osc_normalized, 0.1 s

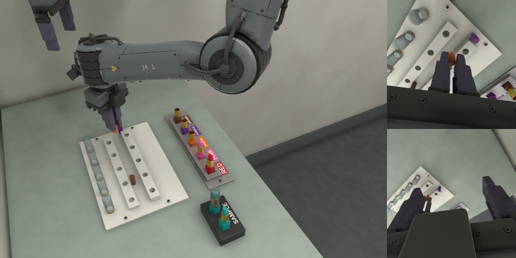R 535 22 265, 0 0 -100, 0 -100 0, 94. L 395 145 87, 1 0 -100, -48 -88 0, 11. Base. Camera 108 760 668, 9 -72 -69, -99 -11 -1

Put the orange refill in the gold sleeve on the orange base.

[0.000, 0.000, 0.000, 0.000, 0.000, 0.000, -1.00, -0.172, -0.013, 0.013, -0.001, -0.003, -0.007, 0.79, 0.000, 0.000, 0.000]
